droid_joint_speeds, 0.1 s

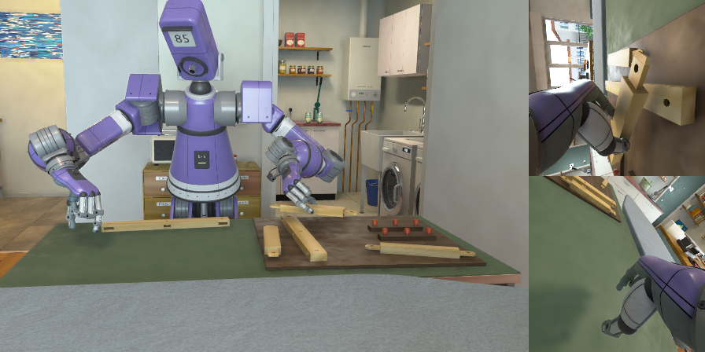R joints 77 41 -31 76 76 -77 -47, 608 -254 923, 10 -4 -99, 51 86 2, 38, tips 15 11 124, 15 84 126, 6 43 74, -10 40 66. L joints 30 53 -17 137 4 -81 -1, 463 320 928, 34 67 -66, -89 45 0, 21, tips 15 -20 124, 15 -67 125, 6 -44 63, -10 -42 56. Torso joints 422. Base. Camera 1775 82 1243, -98 8 -17, 8 100 1

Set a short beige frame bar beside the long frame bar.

[0.48, -0.29, -0.15, -0.92, -0.02, -0.11, -1.12, 0.61, 0.000, 0.000, 0.000, 0.000, 0.000, 0.000, 0.000, 0.000, 0.000, 0.000, 0.000, 0.000, 0.57, -0.56, -0.64, -0.08, -0.21, -0.22, -0.34, 0.93, 0.000, 0.000, 0.000, 0.000, 0.000, 0.000, 0.000, 0.000, 0.000, 0.000, 0.000, 0.000, 0.000, 0.000, 0.000, 0.00]
